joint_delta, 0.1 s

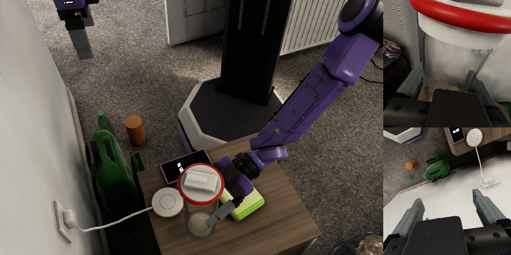R joints 142 23 32 87 117 85 61, 549 -199 452, 0 0 -100, 83 56 0, 94. L joints 88 16 28 72 -60 52 -22, 683 110 172, 84 -48 -26, -50 -87 0, 77. Torso joints 646. Camera 971 233 888, -54 -26 -80, -41 91 -2

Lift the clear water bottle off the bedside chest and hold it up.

R492476513522517467612500 L534521494590496536448490
